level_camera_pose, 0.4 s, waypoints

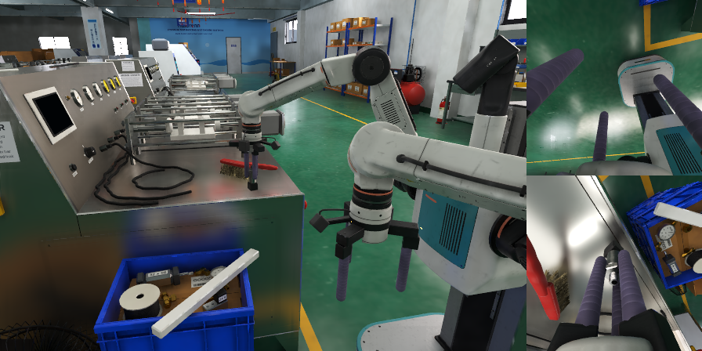R -41 414 1136, 0 100 0, 44 0 -90, 23. L 182 397 523, 0 100 0, -20 0 98, 116. Camera 1252, 0 34 94, 100 1 0
R490603534500600500544500410023 L546599381500600500480500598116

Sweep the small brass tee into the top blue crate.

R483598521500600500577500436018 L546599380500600500480500598116
